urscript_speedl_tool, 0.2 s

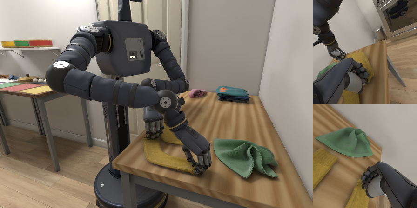R 112 359 455, -5 100 3, 90 6 -43, 0, tips 16 47 118, 21 59 123, 4 59 122, -13 63 122, -28 64 109. L -35 359 638, 1 99 -10, -16 11 98, 0, tips 16 -50 116, 21 -57 123, 4 -60 122, -12 -62 121, -28 -64 109. Base. Camera 1172, -1 32 95, 100 2 0

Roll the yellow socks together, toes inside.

speedl(in_tool([0.003, -0.007, 0.010, 0.00, 0.00, 0.00]), a=5) # right
rq_move(255) # right
set_thumb([-0.001, 0.011, 0.002]) # right
set_index([-0.002, -0.016, 0.001]) # right
set_middle([0.000, -0.010, 0.001]) # right
set_ring([0.000, -0.010, 0.000]) # right
set_little([0.002, -0.011, 0.000]) # right
speedl(in_tool([0.001, -0.008, 0.015, 0.00, 0.00, 0.00]), a=5) # left
rq_move(255) # left
set_thumb([0.002, -0.010, 0.006]) # left
set_index([-0.003, 0.013, -0.001]) # left
set_middle([0.000, 0.008, 0.000]) # left
set_ring([0.000, 0.017, 0.000]) # left
set_little([-0.001, 0.018, 0.000]) # left
set_base([0.000, 0.000, 0.00])
